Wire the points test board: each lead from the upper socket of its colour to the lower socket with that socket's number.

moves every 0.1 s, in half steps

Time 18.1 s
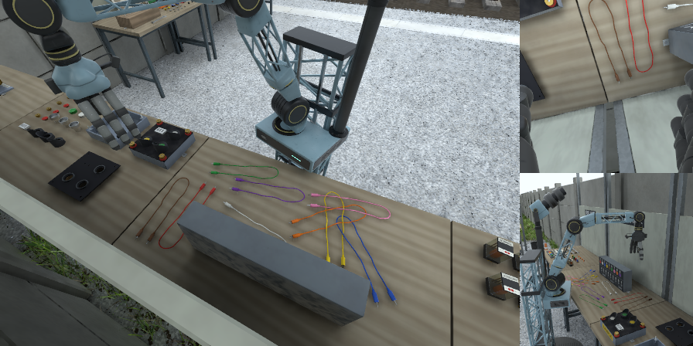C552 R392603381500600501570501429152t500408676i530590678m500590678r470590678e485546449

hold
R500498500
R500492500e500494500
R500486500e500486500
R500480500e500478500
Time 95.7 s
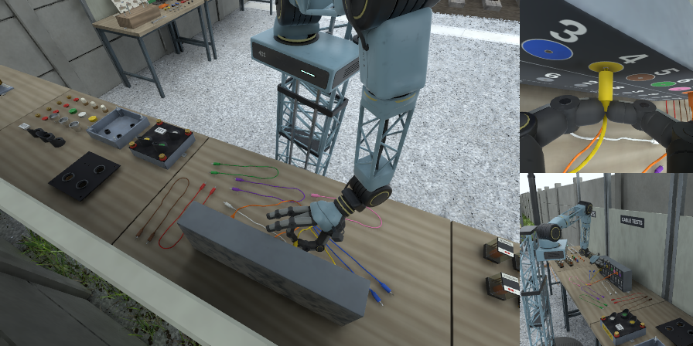C552 R522676321427561470432437537000t500486656i530602673m500509658r470603672e546522355

R484500475
R483498472m500475484r500496502
R483498472t500516491i500497501r500496502
hold
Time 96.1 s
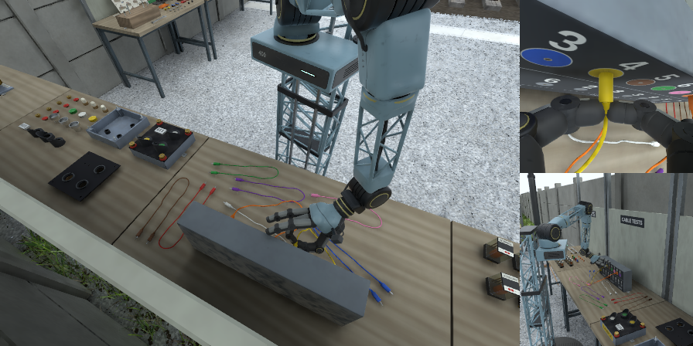C552 R521676320427561470432437538000t500487655i530598675m500509657r470598675e546522355

hold
R491498486t500515492i500497501r500499500
R496496492t500510496i500505497m500483491r500508496
R499496494t500501500i500518489m500498499r500520488
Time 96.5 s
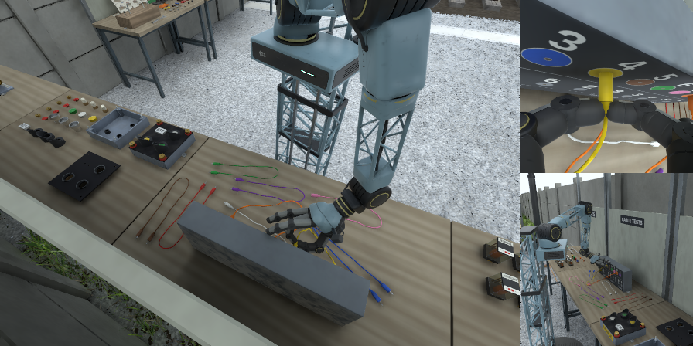C552 R521676320427561469432437538000t500487656i530598674m500509658r470597676e546522355

R500496497t500495502i500523486m500507502r500522486
R500498500t500494502i500521486m500508502r500520486
R500500503t500494502i500513490m500508502r500513489
R502500504m500505501
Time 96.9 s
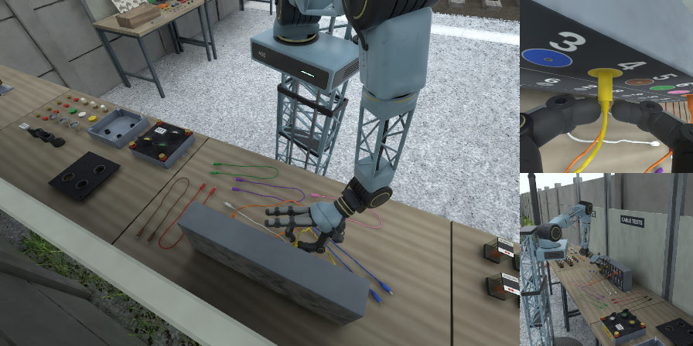C552 R521676320427561470432437538011t500482658i530622660m500516660r470621660e546522355

Rt500499500m500501500
hold
Rr500501500
R502498504
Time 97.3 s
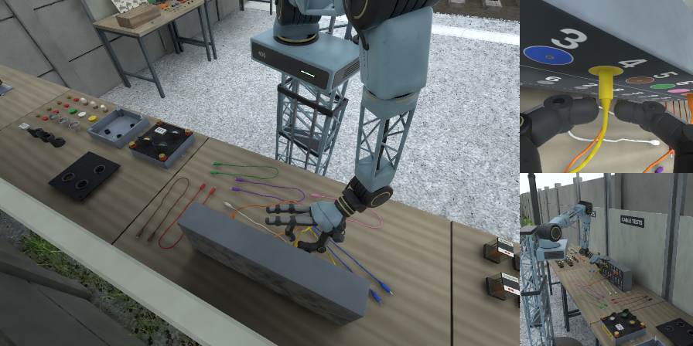C552 R522675320427561470432437538014t500480658i530625657m500517660r470625656e546521355

R514486521
R526472542
R526456565
R516448578500502500500t500498500m500502500
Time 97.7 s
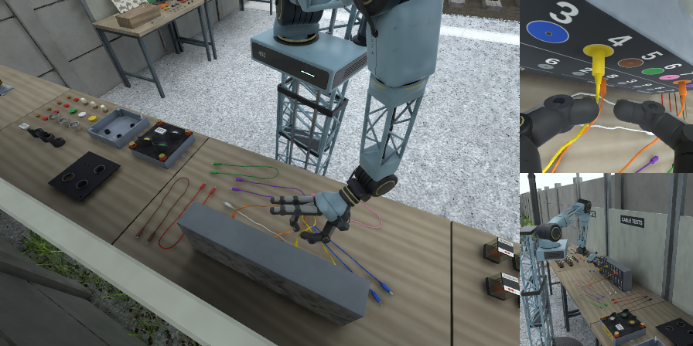C552 R526670328427561469432437538013t500481658i530625657m500517660r470625657e549516357

R494444584498506499500t500494500m500505500
R471448584495510496500t500492500m500508500
R449456579492514494500
R434464573490518493500m500504500
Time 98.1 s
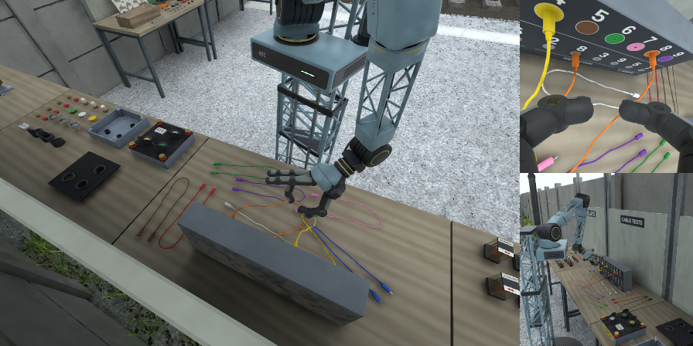C552 R521659346427562471432441544026t500474658i530625657m500524660r470625657e546503362

R422474566489520491500
R412484559490522490500
R407496552489524491500
R402504546489524491500
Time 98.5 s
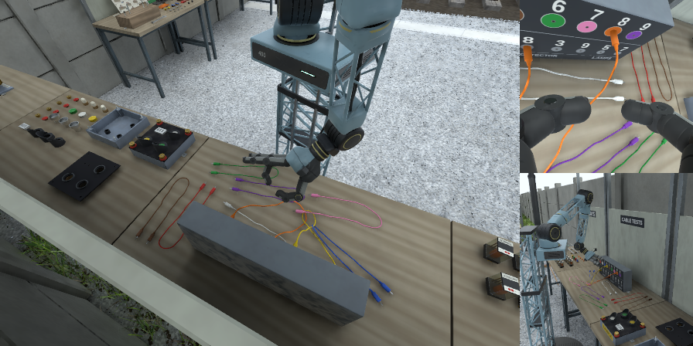C552 R503656359428565477436450559029t500473658i530625657m500525660r470625657e533497365

R403514541487524490500
R402522536486526492500
R404530530486526492500
R405538523486526492500
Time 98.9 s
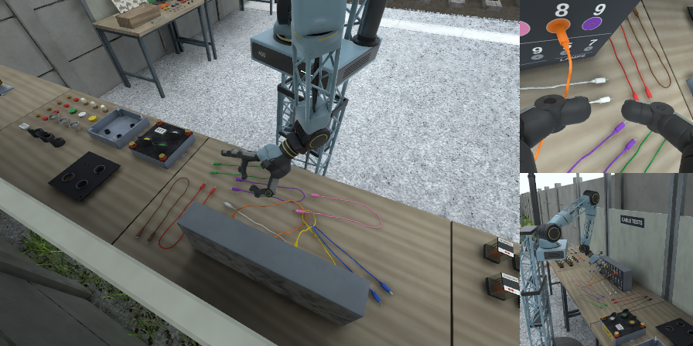C552 R483660367429568484446461575029t500473658i530625657m500525660r470625657e516500364

R408550518486528492500
R413560514486530492500
R428568508485532493500
R442576501482532494500
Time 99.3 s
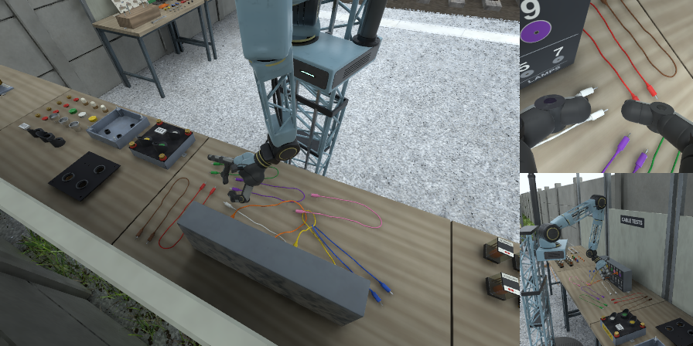C552 R465673370430571492462473589029t500473658i530625657m500525660r470625657e498510363

R459584494484532495500e448576485
R477590490485532493500e462580484
R497586488486530495500
R509578484487526497500
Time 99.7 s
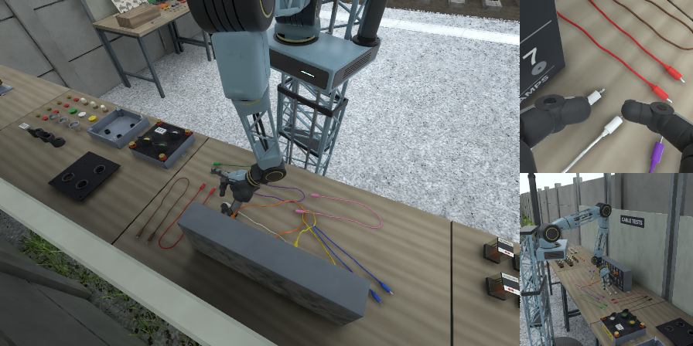C552 R459692368432573500484485598029t500473658i530625657m500525660r470625657e489527360

R513564490490520497500
R512550494492516497500
R507526498496508499500
R503508500
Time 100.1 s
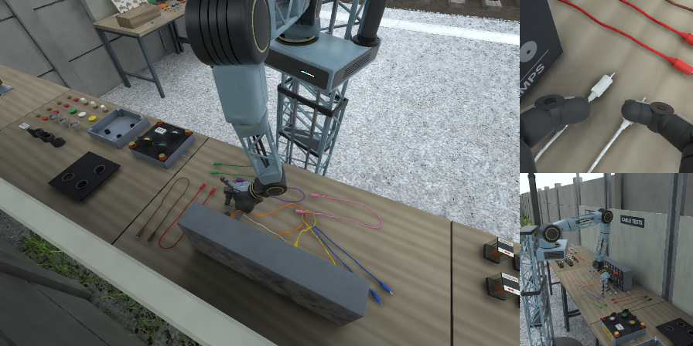C552 R461702366433574504496491599029t500473658i530625657m500525660r470625657e487538358

hold
hold
R487506497500490500500t500499500m500501500
R475512496500482500500t500498500m500502500
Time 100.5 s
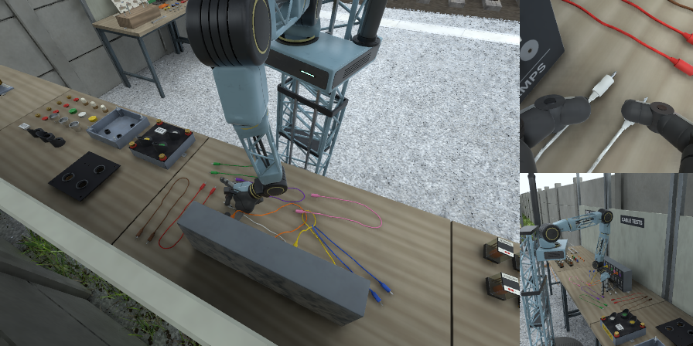C552 R460703366433574502493491599029t500473658i530625657m500525660r470625657e487538358

R472516497500480500500
R475518496500482500500
R481520498
R488520499
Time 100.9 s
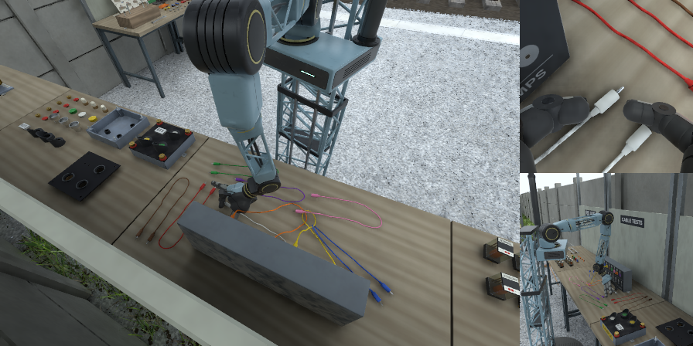C552 R455707365433574495482490598032t500471657i530625657m500527660r470625657e485542358

R494518498
R498514499t500503500m500498500
R502510501t500506500m500495500
R502508501
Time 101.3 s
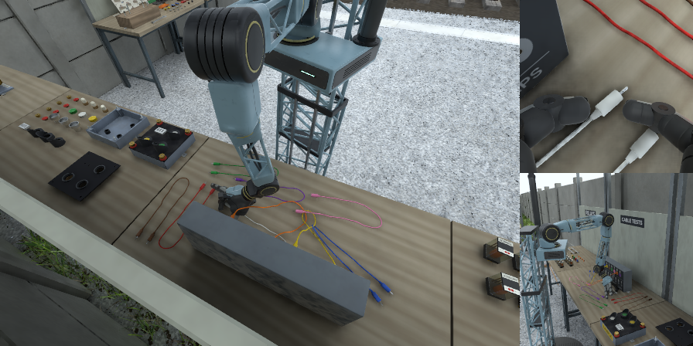C552 R455710365433574495482490598029t500473657i530625657m500525660r470625657e484545358

Rm500495500
Rm500495500
Rt500502501m500495500
Rm500495500
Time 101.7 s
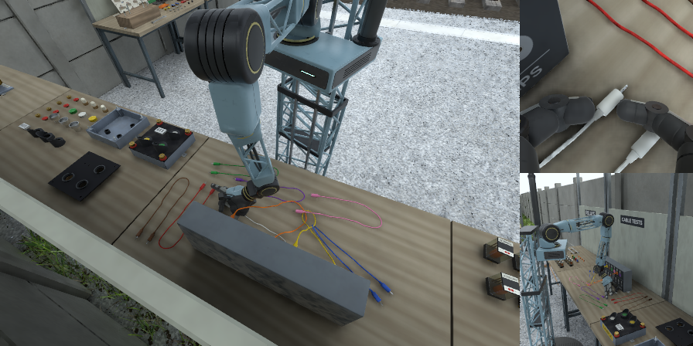C552 R455710365433574495481490598020t500477658i530625657m500520660r470625657e484545358

Rt500503500m500495500
Rt500504500m500495500
Rt500504500m500495500
R499502502t500504500m500495500
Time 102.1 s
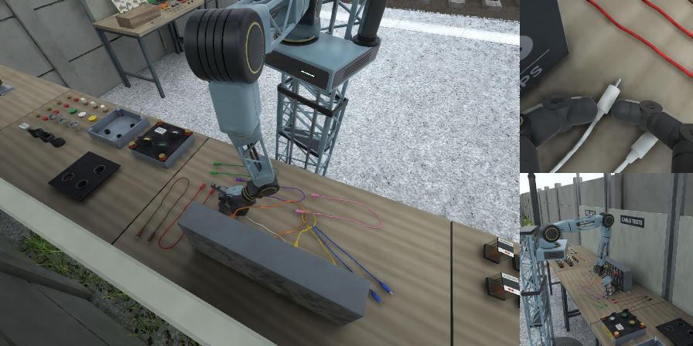C552 R455710365433574495481490598011t500480658i530625657m500514660r470625657e484545358

Rt500499500m500499500
Rt500502498i500497502m500496497r500498502
Ri500495504m500496497r500497503
R500500500t500503499i500494505m500495498r500496503
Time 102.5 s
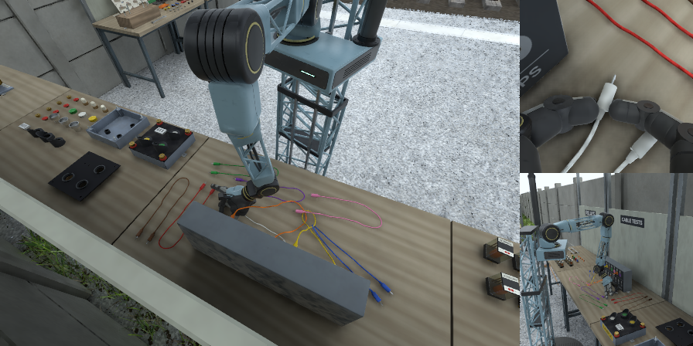C552 R455710365433574495482490598008t500481657i530622659m500512659r470625657e484545358

R502492501t500503499r500496503
R502484501i500496503m500495498r500496504
R506474502t500504498i500496503m500494497r500493506
R510468503t500505498i500495504m500493497r500493506
